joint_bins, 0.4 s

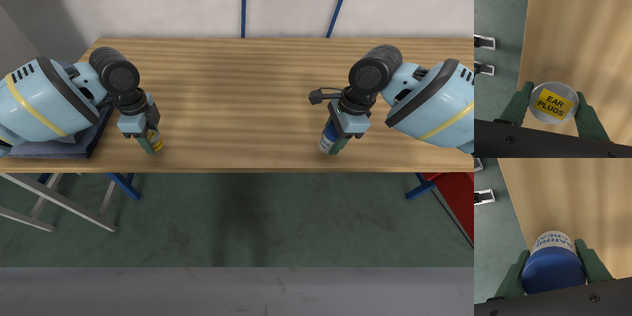R joints 97 44 -67 95 75 -98 -44, 542 -258 860, 0 1 -100, 100 1 0, 58. L joints 101 41 -74 92 78 -95 -41, 549 237 852, -1 0 -100, 100 0 -1, 52. Torso joints 384. Base. Head 0 55. Camera 194 0 1276, 57 0 -82, 0 -100 0

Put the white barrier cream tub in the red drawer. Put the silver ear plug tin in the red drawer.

133 117 127 134 130 122 145 127 131 109 129 134 126 118 153 110 128 128 128 128 128 128
